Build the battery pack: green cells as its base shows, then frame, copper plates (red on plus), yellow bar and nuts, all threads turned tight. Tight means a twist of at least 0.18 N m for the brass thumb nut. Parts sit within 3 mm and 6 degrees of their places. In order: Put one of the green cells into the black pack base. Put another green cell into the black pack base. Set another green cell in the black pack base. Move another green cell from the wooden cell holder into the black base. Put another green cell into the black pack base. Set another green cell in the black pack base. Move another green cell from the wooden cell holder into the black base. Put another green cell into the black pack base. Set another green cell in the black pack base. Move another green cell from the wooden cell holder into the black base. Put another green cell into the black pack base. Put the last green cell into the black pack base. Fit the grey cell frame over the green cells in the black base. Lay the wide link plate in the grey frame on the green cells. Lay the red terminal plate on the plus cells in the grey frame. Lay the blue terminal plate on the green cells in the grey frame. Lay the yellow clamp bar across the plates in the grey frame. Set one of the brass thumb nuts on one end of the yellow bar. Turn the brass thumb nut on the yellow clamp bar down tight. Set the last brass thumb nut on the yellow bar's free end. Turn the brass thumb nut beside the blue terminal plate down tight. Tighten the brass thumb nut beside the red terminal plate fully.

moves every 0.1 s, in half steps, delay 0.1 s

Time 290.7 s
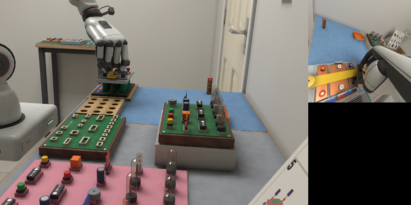C518 R470561522500600500570500428006t519547654i525586657m509563590r486559580l469559573e378456470

R497502497500528500500
R496502496500520500500t512521490m500501499r500502499
hold
hold
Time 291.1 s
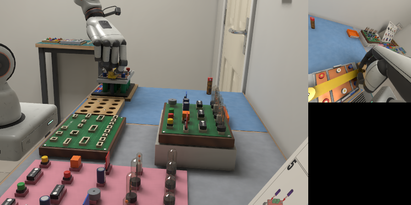C518 R470561522501600500559500419007t517546654i525586657m509564589r486561580l469559572e382456474

R497502497500516503500
R497502497500530503500
R496502499500532500500
R496502496500528500500
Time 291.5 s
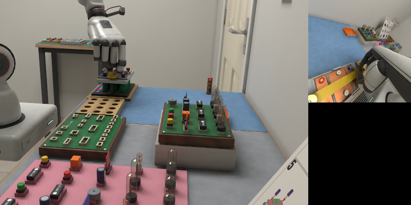C518 R470560522500600500549500413008t519546654i525586657m509564589r486561579l469559572e385456477

R494502497500520500500t512521490
R493502496
R493502496
hold
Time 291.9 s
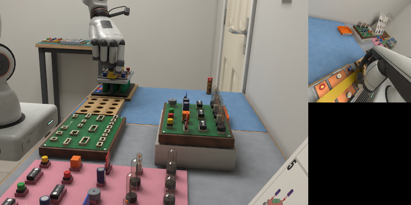C518 R470560522501600500541500409008t519546654i525586657m509564589r486561579l469559572e387456480

R493502496500506503500
R494502497500514503500
R496502499500524500500
R496502499500526500500
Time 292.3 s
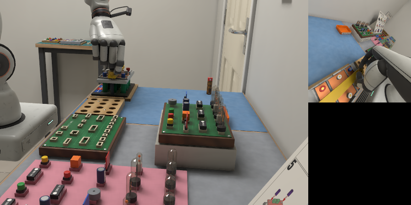C518 R471561522500600500536500407006t525547654i525586657m509564589r486561579l469559572e388456481

R493502499500524500500
R493502499500516500500
hold
hold
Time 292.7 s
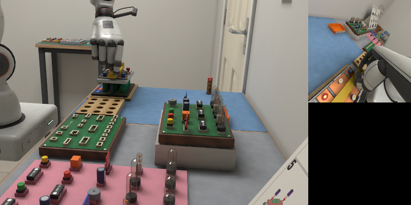C518 R471561522500600500524500403006t525548654i525586657m509564589r486561579l469559572e392456484

R493500499t504510496i502490495
R494500497t501500500i500499500
R490500496t500499500i500501500
R486500495t500498500i500502500
R486500495t499497500i499503500
Rt499497500i499503500
Rt499496500i499503500
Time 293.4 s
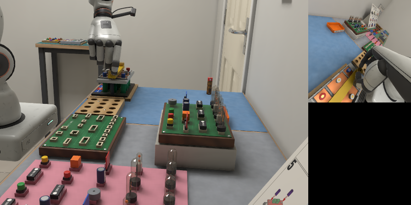C518 R469561522500600500523500403010t525545655i525588657m509564589r486561579l469559572e391456484

Ri500503500m500499502r500499501l500499501
Rt500499500m500499508r500496504l501498505
Ri500500499m500497510r500498504l500498504
R499494499500498500500t500499500i500501499m500498510r500498509l501498508
